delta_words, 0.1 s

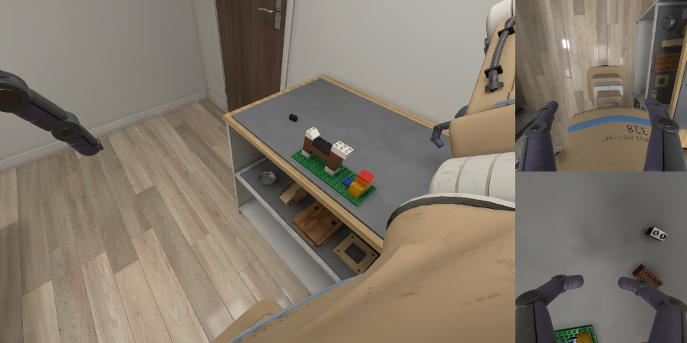R 547 422 447, -1 100 -1, 41 -1 -91, 45, tips 0 -31 130, 0 30 130. L -199 111 88, 0 100 0, 79 0 62, 126, tips 0 75 146, 0 -74 147. Base. Head -38 48. Camera 510, 0 74 67, 100 0 0

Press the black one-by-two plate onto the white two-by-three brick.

R right 33 down 3 away 11 tipaway 1 ccw 9 close 1t500499500i500500500 L right 0 tipaway 0 B500500500
